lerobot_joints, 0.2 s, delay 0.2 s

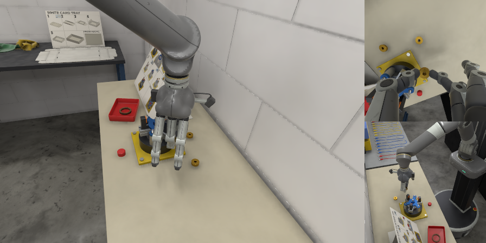R joints -19 33 -31 97 1 66 102, 621 -44 130, -1 -1 -100, -75 -66 2, 21, tips 0 -25 175, 30 96 176, 0 19 177, -30 98 175. Torso joints 756. Camera 337 -386 523, 54 59 -60, 77 -64 7
{"j1.pos": -19.0, "j2.pos": 33.2, "j3.pos": -30.9, "j4.pos": 96.7, "j5.pos": 1.0, "j6.pos": 65.8, "j7.pos": 102.2, "grip.pos": 14, "thumb_x.pos": 0.0, "thumb_y.pos": -25.0, "thumb_z.pos": 175.4, "index_x.pos": 30.3, "index_y.pos": 96.1, "index_z.pos": 175.9, "middle_x.pos": 0.0, "middle_y.pos": 19.0, "middle_z.pos": 177.4, "ring_x.pos": -30.3, "ring_y.pos": 98.4, "ring_z.pos": 174.8, "t1.pos": 756.4}

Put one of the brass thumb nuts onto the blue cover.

{"j1.pos": -17.3, "j2.pos": 27.3, "j3.pos": -22.9, "j4.pos": 96.9, "j5.pos": -7.9, "j6.pos": 68.7, "j7.pos": 72.6, "grip.pos": 4, "thumb_x.pos": 0.0, "thumb_y.pos": -15.3, "thumb_z.pos": 171.7, "index_x.pos": 30.3, "index_y.pos": 94.9, "index_z.pos": 176.4, "middle_x.pos": 0.0, "middle_y.pos": 2.9, "middle_z.pos": 171.1, "ring_x.pos": -30.3, "ring_y.pos": 94.4, "ring_z.pos": 175.8, "t1.pos": 756.4}
